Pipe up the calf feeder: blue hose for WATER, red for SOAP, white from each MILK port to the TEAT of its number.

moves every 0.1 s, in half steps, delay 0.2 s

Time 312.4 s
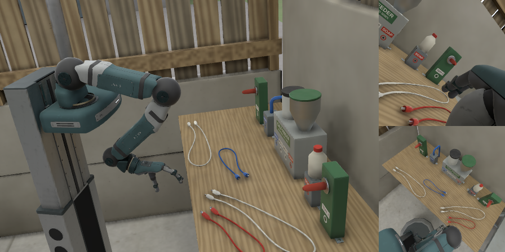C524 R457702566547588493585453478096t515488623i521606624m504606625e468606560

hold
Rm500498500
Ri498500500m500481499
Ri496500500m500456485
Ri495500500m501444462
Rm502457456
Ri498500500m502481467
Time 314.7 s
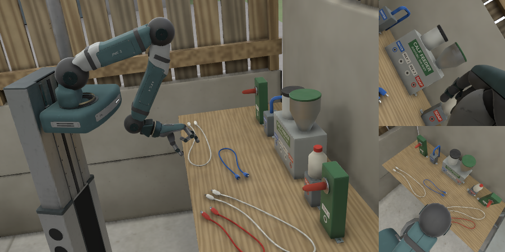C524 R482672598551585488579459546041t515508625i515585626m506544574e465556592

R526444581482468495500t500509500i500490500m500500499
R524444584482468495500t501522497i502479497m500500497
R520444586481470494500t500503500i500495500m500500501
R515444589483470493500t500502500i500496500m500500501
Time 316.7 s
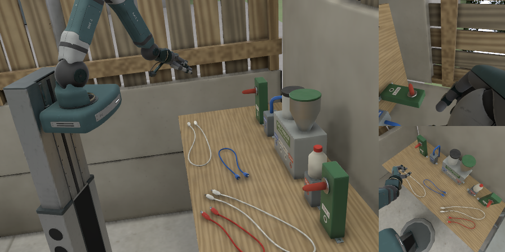C524 R486624676576564506499492600014t515527624i516567625m506544575e417514610

R499502498
R499508498e500508500
R500516500e500516500
R500524500e499526498
R500530500e499532498
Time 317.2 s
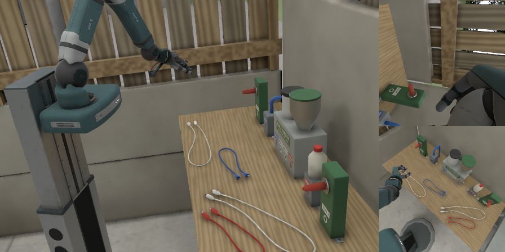C524 R485625676576564506499492600014t515527624i516567625m506544575e417516610

R500538500e500538500
R500544500e504542503
R500550500e505546506
R500548500e504546504
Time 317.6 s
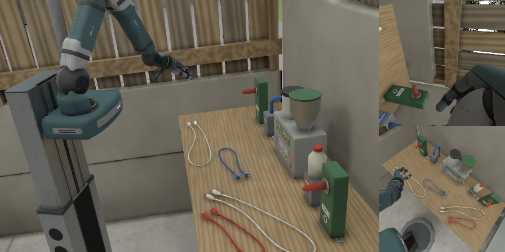C524 R485633676576564506499492600014t515527624i516567625m506544575e418524610

R499544498e500542500
R499542498e500542500
R499542498e501542502
R500538500e500540500
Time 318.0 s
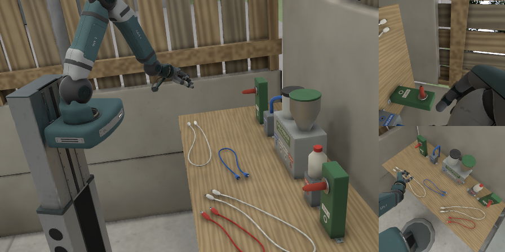C524 R485643676576564506499491600014t515527624i516567625m506544575e418534611

R500536500e499538498
R500540500e500540500
R500540500e500542500
R500542500e500542500
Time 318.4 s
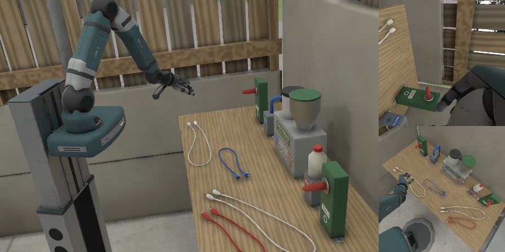C524 R485652676576564506499492600014t515527624i516567625m506544575e418542611

R500540500e500540500
R499540498e500540500
R500538500e499538498
R500540500e500540500
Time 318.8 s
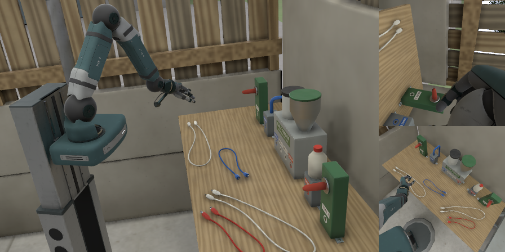C524 R486662676576564506499492600014t515527624i516567625m506544575e418551611

R498540501e500540500
R500540500e500540500
R500538500e499540498
R499540498e499540498
